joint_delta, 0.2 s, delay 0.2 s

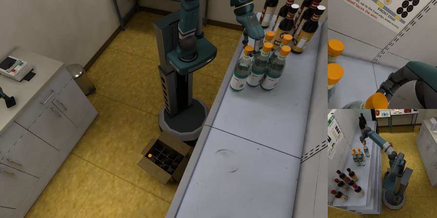R joints 7 0 68 75 0, 525 -44 1524, 1 0 -100, 99 -13 1, 24, tips 15 27 124, 20 68 125, 4 65 125. Torso joints 739. Base. Camera 900 -599 2104, -49 21 -85, 53 84 -10

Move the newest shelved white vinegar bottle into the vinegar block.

R462423578498508485t503530489i499478492m501491497 B500500500
